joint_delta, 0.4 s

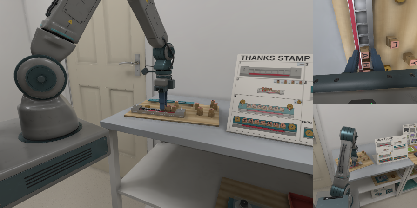R joints 25 26 13 120 -9 35 -116, 476 -105 50, 0 0 -100, 94 34 0, 26. Torso joints 483. Base. Camera -148 -553 276, 76 59 -27, 61 -79 0

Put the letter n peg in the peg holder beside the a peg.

R509488505471508542491508 B500500500
